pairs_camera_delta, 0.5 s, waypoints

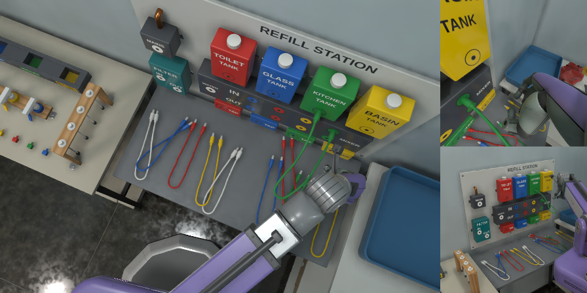R 308 64 951, -9 -22 97, 95 26 15, 7, tips 17 29 104, 18 67 105, 7 36 86, -8 32 78, -18 32 70. Base. Camera 2017, -1 -25 -97

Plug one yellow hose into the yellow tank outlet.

position x=+71 y=+76 z=+183 rotation rx=-2.1 ry=+2.9 rz=-6.8 grip=-1 thumb thumb_x=+0 thumb_y=+0 thumb_z=+0 index index_x=+0 index_y=+0 index_z=+0 middle middle_x=+0 middle_y=+0 middle_z=+0 ring ring_x=+0 ring_y=+0 ring_z=-1 little little_x=+0 little_y=+0 little_z=+1 | base forward=+0 left=+0 turn_left=+0.0
